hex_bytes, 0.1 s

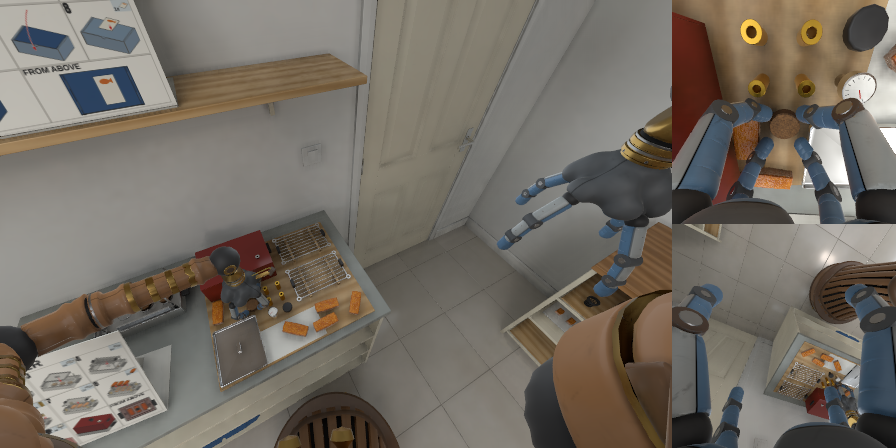R 436 377 300, 0 100 0, -99 0 -12, 195, tips 0 -110 179, 109 0 179, 0 109 179, -109 0 179. L -314 870 379, 0 100 0, 95 0 -31, 50, tips 0 35 179, 35 0 179, 0 -35 179, -35 0 179. Base. Camera 906, 0 75 66, 100 0 0

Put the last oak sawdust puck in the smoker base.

8008008008008008000008008008008008008008008008008008008007FF7FC81E800800800BE4800800800800800800800800800800800800800800800
